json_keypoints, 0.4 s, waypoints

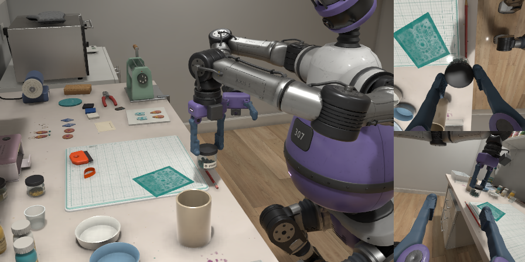R 375 -18 121, 31 95 -7, 95 -31 0, 85. L 527 164 119, 0 0 -100, -97 -22 0, 52. Camera 816 1085 570, -25 -88 -39, -96 28 0
{"right": {"points": [337.4, -132.1, 129.0, 325.0, -2.1, 120.5, 424.5, -34.7, 120.7]}, "left": {"points": [526.9, 164.7, 238.5, 491.6, 156.3, 118.6, 562.2, 172.4, 118.5]}}

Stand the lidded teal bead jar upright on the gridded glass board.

{"right": {"points": [338.3, -132.1, 128.9, 325.9, -2.1, 120.4, 425.4, -34.7, 120.5]}, "left": {"points": [549.9, 177.1, 238.3, 529.6, 153.6, 118.4, 570.5, 199.7, 118.3]}}
